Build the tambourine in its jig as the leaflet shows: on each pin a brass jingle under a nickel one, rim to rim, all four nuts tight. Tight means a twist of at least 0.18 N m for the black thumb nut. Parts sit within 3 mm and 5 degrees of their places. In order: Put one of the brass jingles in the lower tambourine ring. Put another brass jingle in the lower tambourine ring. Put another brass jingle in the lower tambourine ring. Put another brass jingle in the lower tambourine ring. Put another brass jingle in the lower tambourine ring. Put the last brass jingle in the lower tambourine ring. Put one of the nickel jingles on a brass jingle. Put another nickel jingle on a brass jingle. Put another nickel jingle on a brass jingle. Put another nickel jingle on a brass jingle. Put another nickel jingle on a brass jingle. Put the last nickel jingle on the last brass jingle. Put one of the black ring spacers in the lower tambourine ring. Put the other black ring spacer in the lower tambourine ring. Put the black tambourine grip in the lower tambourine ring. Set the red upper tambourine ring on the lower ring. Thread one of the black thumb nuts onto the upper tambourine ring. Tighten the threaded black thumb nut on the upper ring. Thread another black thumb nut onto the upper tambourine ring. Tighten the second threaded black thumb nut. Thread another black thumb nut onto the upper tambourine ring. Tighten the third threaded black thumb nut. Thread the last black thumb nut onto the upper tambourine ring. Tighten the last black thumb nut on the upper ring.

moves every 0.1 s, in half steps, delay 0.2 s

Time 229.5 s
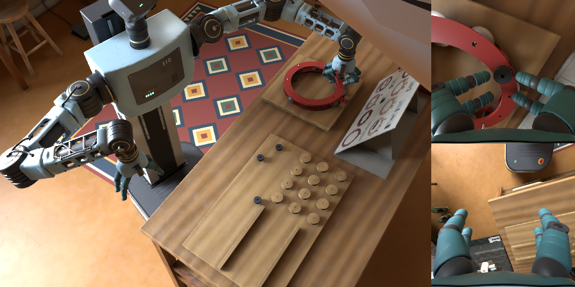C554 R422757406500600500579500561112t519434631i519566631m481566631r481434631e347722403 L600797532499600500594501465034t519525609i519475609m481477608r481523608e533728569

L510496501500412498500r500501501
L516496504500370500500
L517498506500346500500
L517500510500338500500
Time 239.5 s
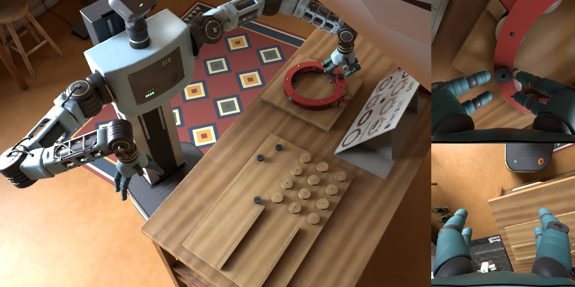C554 R422757406500600500579500561112t519434631i519566631m481566631r481434631e347722403 L601797541501600500402501481034t519525609i519475610m481475609r481525609e531723573

L480500481500334500500
L485500480500334500500
L491500479500334498500
L495502477500336498500
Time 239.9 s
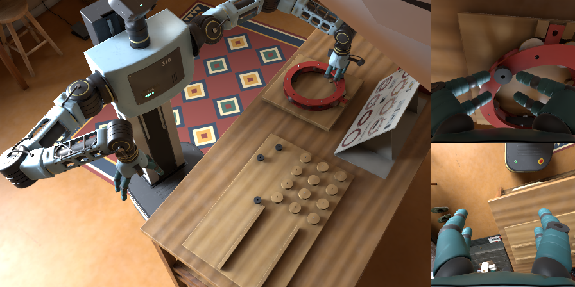C554 R422757406500600500579500561112t519434631i519566631m481566631r481434631e347722403 L598797538500600501453501411034t519525609i519475610m481475609r481525609e530721574

L501504478500338500500
L500506484500374500500
hold
L496502497500466498500
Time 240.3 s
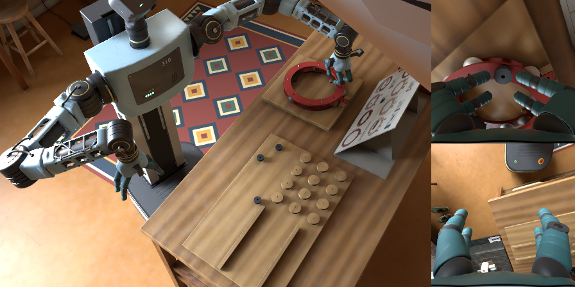C554 R422757406500600500579500561112t519434631i519566631m481566631r481434631e347722403 L598797534500600501539501408034t519525609i519475610m481475609r481525609e531724572

hold
hold
hold
L494502503500500500500t500497500i500503499m500503499r500496500
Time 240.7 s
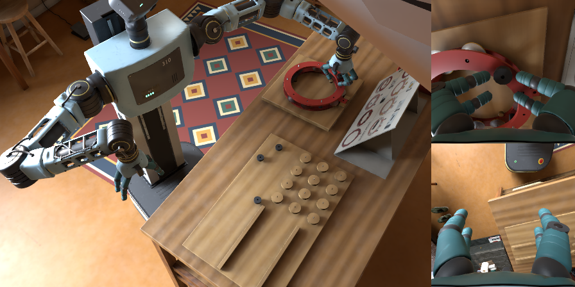C554 R422757406500600500579500561112t519434631i519566631m481566631r481434631e347722403 L599797533500600501568501426034t519525609i519475610m481475609r481525609e532725571

Lt500495500i500504500m500505500r500495500
Lt500495500i500505500r500495500
Lt500495500i500505500m500505500r500495500
Lt500495500i500505500m500505500r500495500
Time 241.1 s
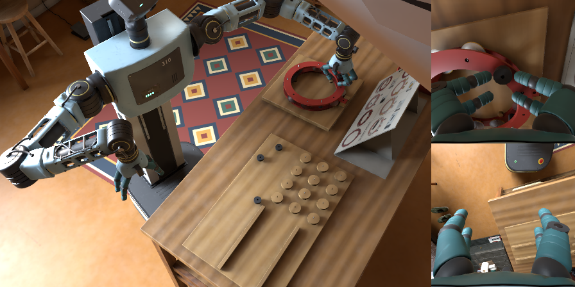C554 R422757406500600500579500561112t519434631i519566631m481566631r481434631e347722403 L599798533499600501568501427028t519521609i519478609m481478609r481521609e532725571

Lt500497500i500501500m500505500r500495500
L495500503t500501499m500505500r500495500
Lt500501499i500500499m500505500r500495500
Lm500505500r500495500
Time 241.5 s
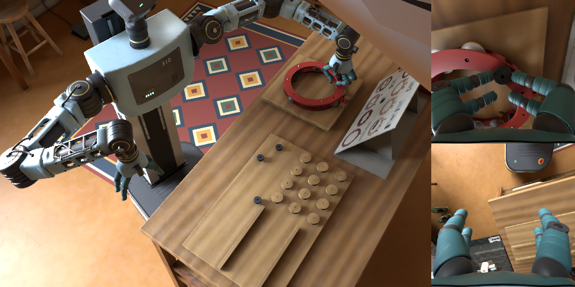C554 R422757406500600500579500561112t519434631i519566631m481566631r481434631e347722403 L599797533499600501568501426022t519518610i519480610m481484609r481515609e532726571

Lm500505500r500495500
Lm500505500r500495500
Lm500505500r500495500
Lm500505500r500495500
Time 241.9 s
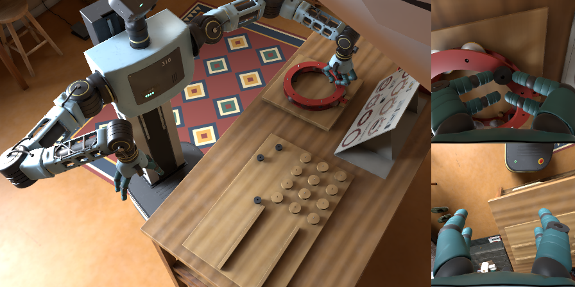C554 R422757406500600500579500561112t519434631i519566631m481566631r481434631e347722403 L599798533499600501568501427023t519519609i519480610m481490609r481510609e532726571

Lt500498499i500503498m500502498r500499499
Lt500493496i500511493m500508493r500493493
Lt500489492i500518487m500514486r500487486
L494500503500504500500t500488491i500519485m500515485r500485485
L491498509500536500500t500488492i500519486m500515487r500485487
L486498514500576500500
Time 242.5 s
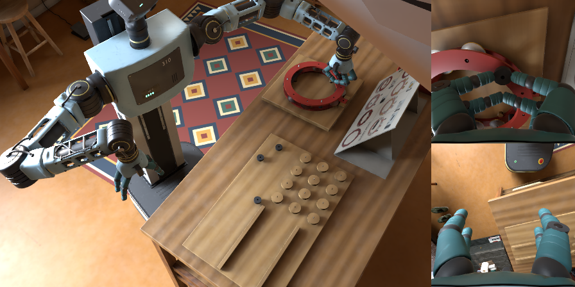C554 R422757406500600500579500561112t519434631i519566631m481566631r481434631e347722403 L599798533499600501568501427019t519517608i519482608m481495607r481505607e532726571

L485498520498612500500
L487500524498632500500
L491498525498640500500
L494498525500644498500
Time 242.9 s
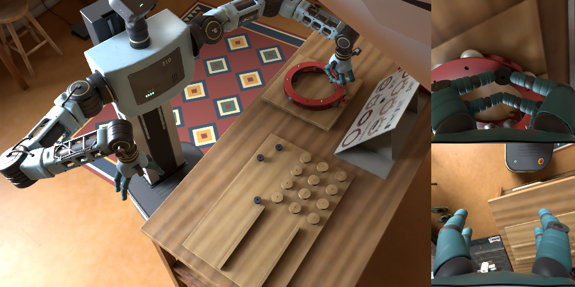C554 R422757406500600500579500561112t519434631i519566631m481566631r481434631e347722403 L598798534499600501543501410018t519517607i519482608m481495607r481505607e531724572

L499498524500644498500
L503500523500644498500
L507500521500642500500
L509500519500644500500
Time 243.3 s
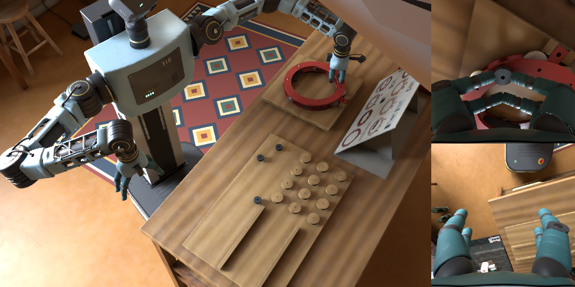C554 R422757406500600500579500561112t519434631i519566631m481566631r481434631e347722403 L598798537500600501469501405018t519517607i519482608m481495607r481505607e530721573

L512500516500644500500
L514500512500644500500
L515500506498644500500
L516500504498640500500
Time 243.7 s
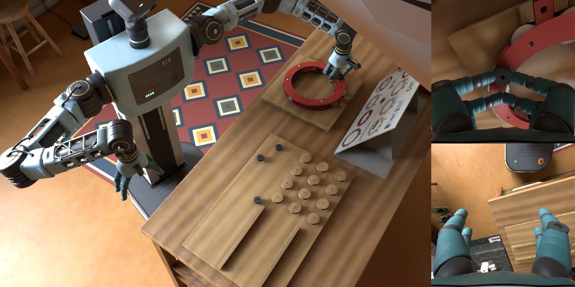C554 R422757406500600500579500561112t519434631i519566631m481566631r481434631e347722403 L600798540501600501411501453018t519517607i519482608m481495607r481505607e531722573

L508500501500608500500
L502500502500566500500
hold
hold
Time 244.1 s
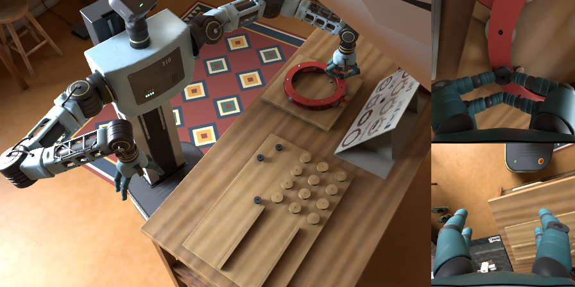C554 R422757406500600500579500561112t519434631i519566631m481566631r481434631e347722403 L604798541500600499403500525018t519517607i519482608m481495607r481505607e532726571

hold
hold
hold
L496500501500536498500
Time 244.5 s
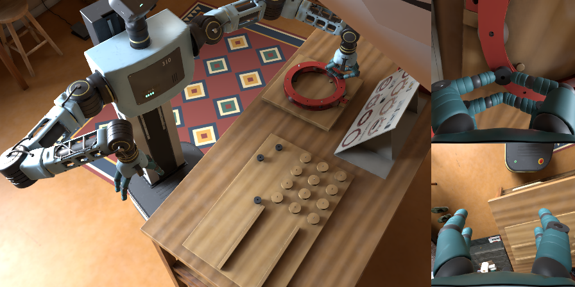C554 R422757406500600500579500561112t519434631i519566631m481566631r481434631e347722403 L604798541500600500407500537018t519517607i519482608m481495607r481505607e532727570

L500500498500574500500
L503500492500604500500
L503500490500616500500
L502500486498618500500
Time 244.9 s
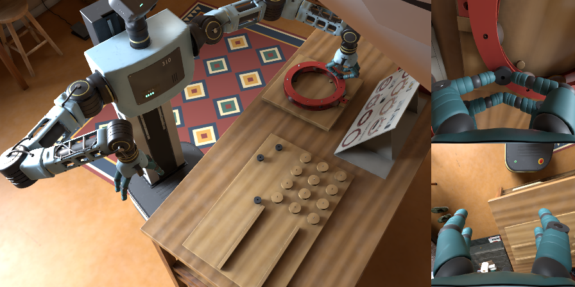C554 R422757406500600500579500561112t519434631i519566631m481566631r481434631e347722403 L605798540500600500417500556018t519517607i519482608m481495607r481505607e532728570

L500500486498620500500
L498500484498620500500
L496500485500614498500
L493500489500584498500
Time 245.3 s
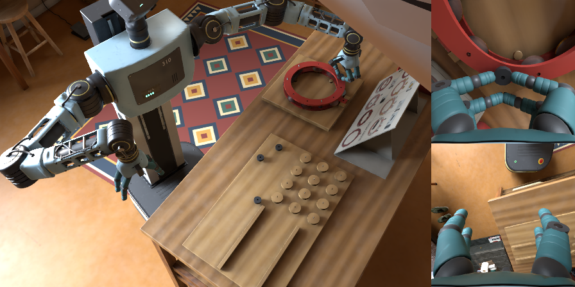C554 R422757406500600500579500561112t519434631i519566631m481566631r481434631e347722403 L607798538499600499466501594018t519517607i519482608m481495607r481505607e534731567

L491500495500550498500
hold
hold
L492500503
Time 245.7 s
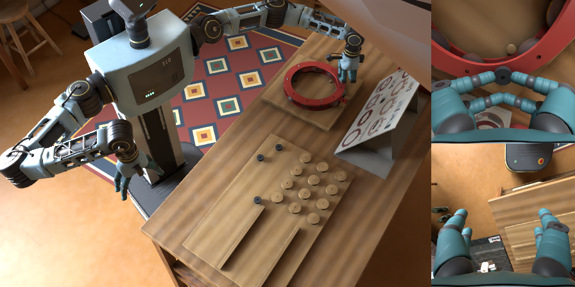C554 R422757406500600500579500561112t519434631i519566631m481566631r481434631e347722403 L607798536499600499510501600018t519517607i519482608m481495607r481505607e534733565

hold
L492500503500506500500
L490500499500534500500
L489500492500568500500
L486500488500594500500
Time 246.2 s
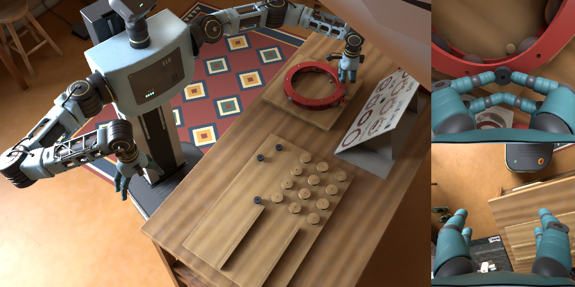C554 R422757406500600500579500561112t519434631i519566631m481566631r481434631e347722403 L607798536499600499513501599018t519517607i519482608m481495607r481505607e534733565

L484500488500602500500
L485500492498578500500
hold
hold
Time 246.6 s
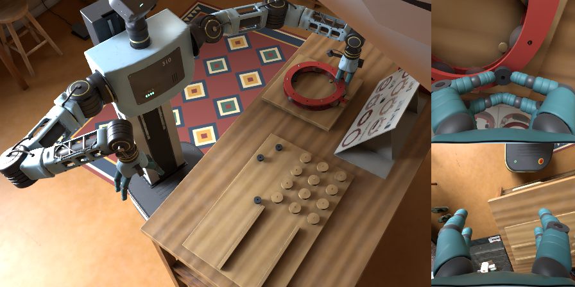C554 R422757406500600500579500561112t519434631i519566631m481566631r481434631e347722403 L606798534499600500556501583018t519517607i519482608m481495607r481505607e534734565

L492500503500508498500
hold
L492500503
hold
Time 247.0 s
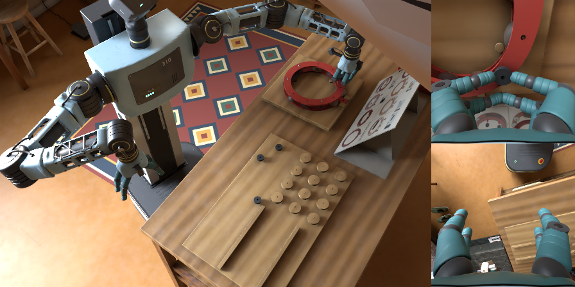C554 R422757406500600500579500561112t519434631i519566631m481566631r481434631e347722403 L606798533499600500566501575018t519517607i519482608m481495607r481505607e534733565

L492500503500504500500
L488500500500524500500
L486500498500544500500
L486500498500542500500
hold
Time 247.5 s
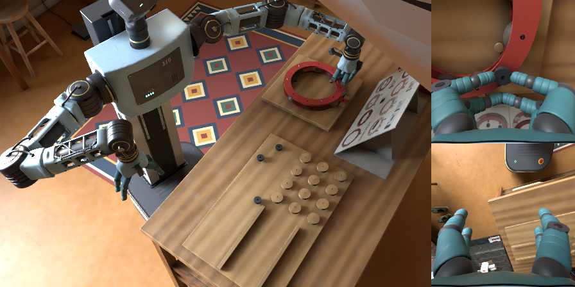C554 R422757406500600500579500561112t519434631i519566631m481566631r481434631e347722403 L606798533499600500568501573018t519517607i519482608m481495607r481505607e534733565

hold
hold
hold
hold
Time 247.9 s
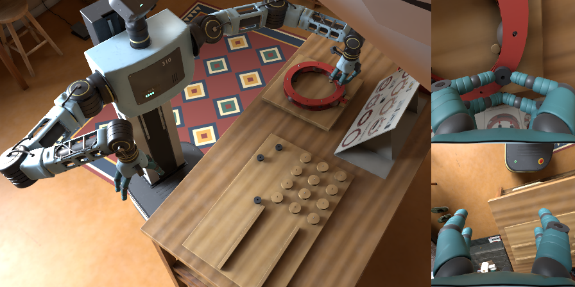C554 R422757406500600500579500561112t519434631i519566631m481566631r481434631e347722403 L605798532498600500580501560018t519517608i519482608m481495607r481505607e534733565

Lt500494497i500510494m500508494r500492494
Lt500499500i500499500m500500499r500500501
Lt500502500i500498500m500498500r500502500
L492500503t500504499i500496499m500496499r500504499
Lt500508502i500493502m500485500r500515500
Lt500508503i500493503m500484501r500517501
Lt500505502i500496501m500487502r500514502
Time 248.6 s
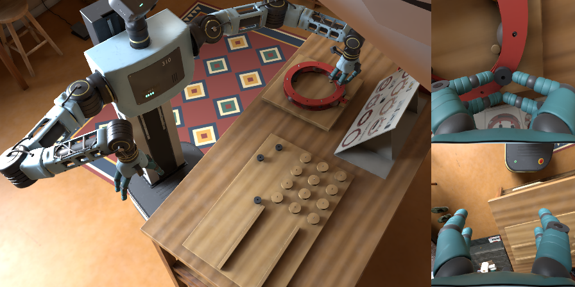C554 R422757406500600500579500561112t519434631i519566631m481566631r481434631e347722403 L605798532498600500580501560024t519520608i519480608m481492608r481507607e534733565

Lt500500499i500500499m500493501
Lt500499499i500501499
hold
hold
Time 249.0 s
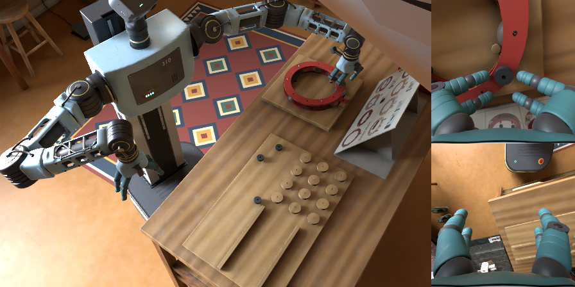C554 R422757406500600500579500561112t519434631i519566631m481566631r481434631e347722403 L605798532498600500580501559035t519526610i519474610m481477609r481523609e534733565

hold
hold
L494500503
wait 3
L486476496498492498500i500499501m500499501r500501501
L476452487498480498500
L451444461500458498500
L424454437500438500500r500501500
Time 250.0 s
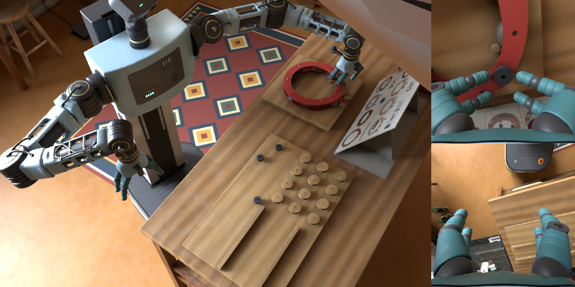C554 R422757406500600500579500561112t519434631i519566631m481566631r481434631e347722403 L605797532499600500580501560034t519525609i519475610m481476609r481524609e534733566

L402472418500424500500m500499500
L392486408500418500500
L388496404498416500500
L386500404498414502500
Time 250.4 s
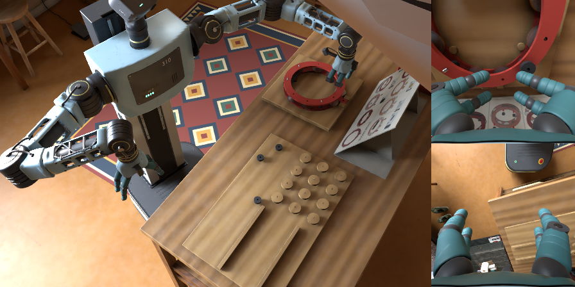C554 R422757406500600500579500561112t519434631i519566631m481566631r481434631e347722403 L596790523500600500561500579035t519525609i519474610m481475610r481525610e532727570

L386500402498414502500
L386500402498414502500
L388500402498414502500e520558454
L388500402498414500500e522566444
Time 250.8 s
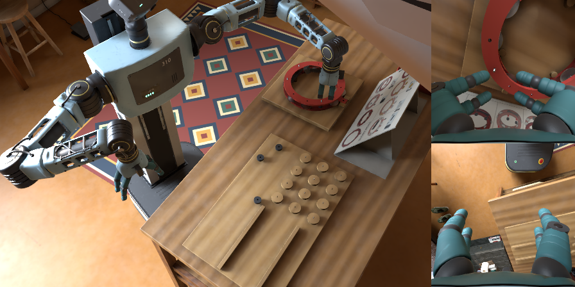C554 R422757406500600500579500561112t519434631i519566631m481566631r481434631e347722403 L580789508500600500520500598035t519525609i519474610m481474610r481526610e532725571

L388500402498416500500
L389500400498416500500
L389506400498416500500
L390514402498414500500
